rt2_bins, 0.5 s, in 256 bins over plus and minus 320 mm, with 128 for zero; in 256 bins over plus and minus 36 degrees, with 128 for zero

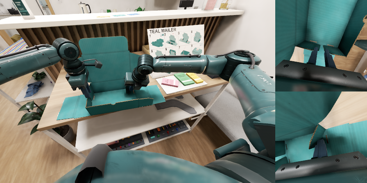R 514 -122 857, 41 19 -89, -10 -96 -25, 0. L 507 93 896, 2 0 -100, -99 10 -2, 23. Base. Head -18 44. Camera 105 -26 1238, 69 -22 -69, -31 -95 0

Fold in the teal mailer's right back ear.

0 135 134 126 117 123 127 252 128 128 128 128 128 128 192 128 128 128 128 128
